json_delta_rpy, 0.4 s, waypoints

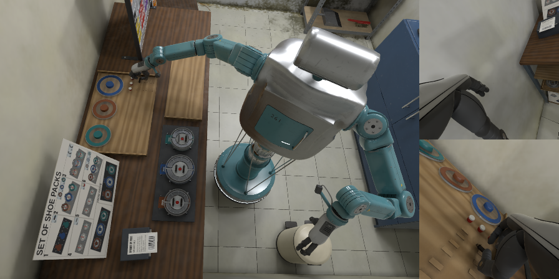R 110 -786 22, 5 -10 -99, 50 -86 11, 5, tips 17 32 106, 18 61 108, 7 43 74. L 445 251 270, 0 0 -100, -100 0 0, 96, tips 15 12 123, 21 -106 124, 4 -106 125. Base. Camera 724 -82 1176, -40 -14 -90, -52 85 9

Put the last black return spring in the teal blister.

{"right": {"position": {"x": 0.0, "y": 0.7, "z": -16.0}, "rotation": {"roll": -0.1, "pitch": 0.0, "yaw": 0.0}, "grip": 0.05, "thumb": {"thumb_x": 0.1, "thumb_y": 0.6, "thumb_z": -0.5}, "index": {"index_x": 0.0, "index_y": -0.1, "index_z": -0.1}, "middle": {"middle_x": 0.0, "middle_y": -0.3, "middle_z": -0.5}}, "base": {"forward": 0.0, "left": -0.1, "turn_left": 0.0}}
